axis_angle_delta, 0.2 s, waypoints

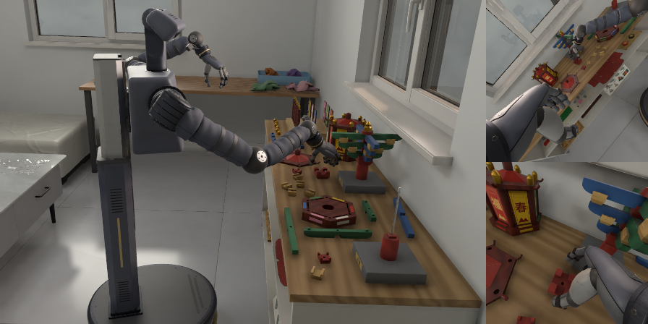R 726 12 67, 7 40 -92, 99 -16 0, 78, tips 15 0 125, 24 93 126, 6 93 125, -10 40 66, -22 39 60. L 341 400 332, 0 -1 -100, -83 56 0, 43, tips 15 -18 124, 21 -76 125, 4 -76 125, -12 -77 122, -27 -79 109. Base. Camera -67 -1534 694, 26 90 -35, 96 -26 3

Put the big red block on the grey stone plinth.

right position: 0.0 0.0 -1.5; rotation: -0.79 -0.48 0.38 0.3; gripper: 7.0; thumb: 0.0 0.4 0.0; index: 0.0 -0.4 0.0; middle: 0.0 -0.5 0.0; ring: 0.0 0.0 0.0; little: 0.0 0.0 0.0
left position: 0.1 0.0 0.1; gripper: 4.4; thumb: 0.0 0.0 0.0; index: 0.0 0.0 0.0; middle: 0.0 0.0 0.0; ring: 0.0 0.0 0.0
